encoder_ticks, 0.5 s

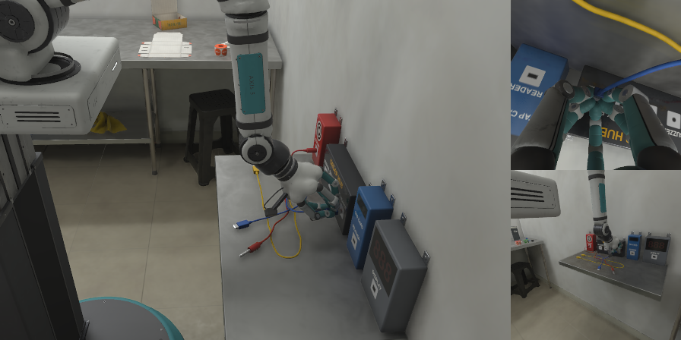R joints 1 61 113 0 -41 -57, 658 -5 863, 74 -1 -67, 37 84 40, 7, tips 0 -16 145, 17 4 145, 6 9 142, -5 5 140, -6 -6 140. Torso joints 825. Camera 398 -819 1511, 8 83 -55, 100 -6 4
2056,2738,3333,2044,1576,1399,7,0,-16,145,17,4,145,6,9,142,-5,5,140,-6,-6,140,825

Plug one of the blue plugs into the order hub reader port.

2055,2742,3316,2045,1590,1399,0,0,-2,137,-5,2,132,-2,-3,133,2,-3,133,3,2,134,825
